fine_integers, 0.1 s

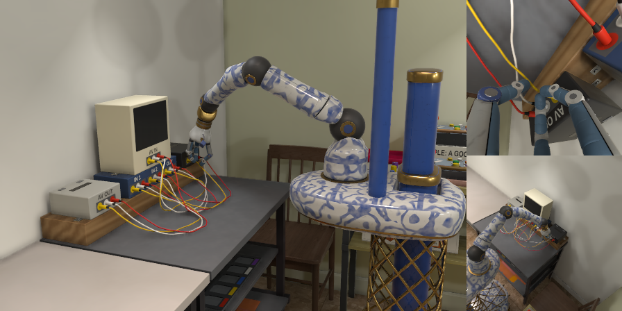R 685 -131 107, 34 -7 -94, 94 5 34, 18, tips 0 -35 147, 7 -3 144, -7 -4 143. Base. Camera -210 1569 608, 38 -89 -25, -92 -39 -2
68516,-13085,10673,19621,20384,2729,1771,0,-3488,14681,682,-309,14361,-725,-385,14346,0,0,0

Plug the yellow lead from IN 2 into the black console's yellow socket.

68057,-13007,10614,20059,20724,1994,1302,0,-3430,14693,-297,-255,13912,296,-315,13880,0,0,0
